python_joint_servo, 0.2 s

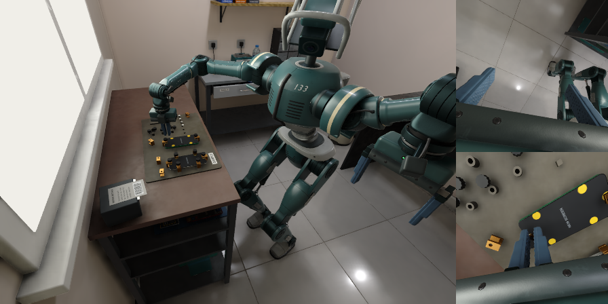R joints 86 58 -92 88 -91 86 153, 492 -345 65, -4 0 -100, -84 54 3, 8. L joints 21 123 -7 104 124 -97 8, 305 465 319, 0 0 -100, 0 -100 0, 110. Torso joints 321. Base. Camera 736 529 649, -44 -64 -62, -84 54 4
right.servo_j([1.504, 1.006, -1.612, 1.539, -1.585, 1.503, 2.678])
right.gripper.move(0.008)
left.servo_j([0.366, 2.147, -0.125, 1.821, 2.166, -1.695, 0.144])
left.gripper.move(0.110)
torso.move(0.321)
base.move(0.000, 0.000, 0.000)

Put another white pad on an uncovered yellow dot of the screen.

right.servo_j([1.494, 1.174, -1.608, 1.677, -1.601, 1.491, 2.545])
right.gripper.move(0.021)
left.servo_j([0.367, 2.145, -0.128, 1.823, 2.164, -1.693, 0.144])
